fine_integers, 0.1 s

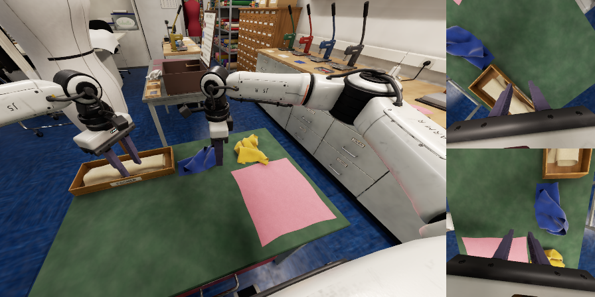R 504 -118 912, -1 -1 -100, 98 -17 -1, 38. L 541 171 920, 0 0 -100, -82 57 0, 44. Base. Head -17 43. Camera 149 -25 1298, 70 -22 -68, -30 -95 0
50355,-11785,91180,-24041,-20172,187,3839,54108,17064,92038,-14520,27837,-16,4408,0,0,0,-3012,7518

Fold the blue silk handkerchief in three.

53004,-8954,90080,-24915,-19117,-5,3641,54102,17083,91950,-14528,27849,-14,4408,-4,3,2,-3017,7524
